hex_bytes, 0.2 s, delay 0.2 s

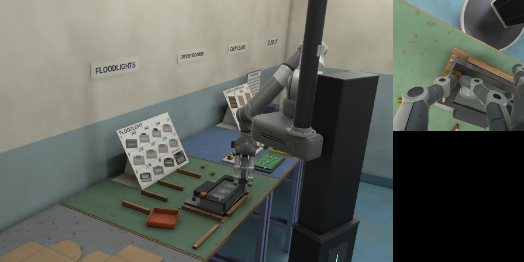R 243 715 1625, 0 100 0, -14 0 -99, 2, tips 0 -15 175, 30 105 172, 0 11 178, -30 104 172. Base. Camera 830, 1 31 95, 100 -4 0

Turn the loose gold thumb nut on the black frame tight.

800800800800800800DF88007EF80180083A7D48008008008008177EA800800800
